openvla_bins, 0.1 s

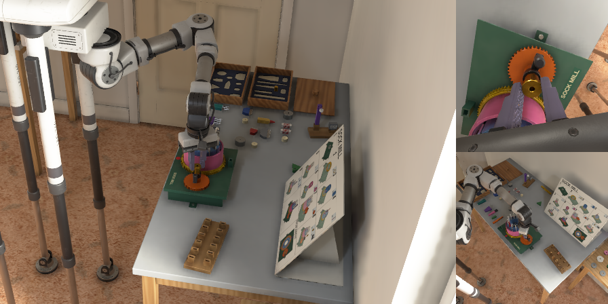R -97 40 1870, -5 81 59, -91 20 -35, 24. Base. Camera 1272, 5 -80 -59

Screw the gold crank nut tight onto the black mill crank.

128 128 128 128 129 129 0 128 128 128
